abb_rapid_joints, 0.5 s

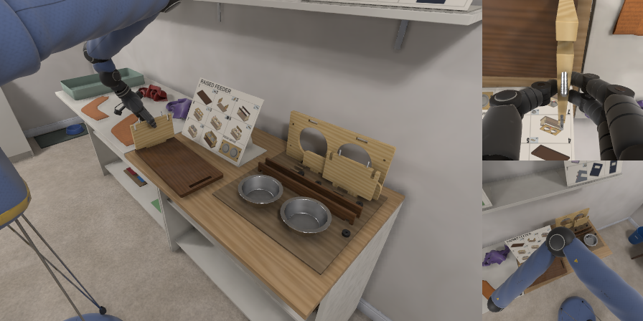R joints 100 -7 -119 96 -72 -18 119, 747 188 130, 45 -11 -88, 28 96 2, 8, tips 0 -15 175, 15 15 177, -15 16 177. Torso joints 782. Base. Camera 55 -794 685, 68 48 -56, 57 -82 0
MoveAbsJ [100.1,-6.7,-118.5,95.7,-72.1,-18.2,119.2], vmax, fine, tool0;
g_MoveTo 8.0;
Set_thumb [0.0,-15.1,175.1];
Set_index [15.2,14.9,176.9];
Set_middle [-15.2,15.8,177.1];
Set_torso [781.9];
Set_base [0.0,0.0,0.0];

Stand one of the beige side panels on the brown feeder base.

MoveAbsJ [99.5,-6.8,-118.7,95.2,-72.0,-18.1,118.9], vmax, fine, tool0;
g_MoveTo 0.0;
Set_thumb [0.0,4.2,165.3];
Set_index [15.2,-1.9,169.8];
Set_middle [-15.2,-2.8,168.4];
Set_base [-0.1,0.2,0.0];
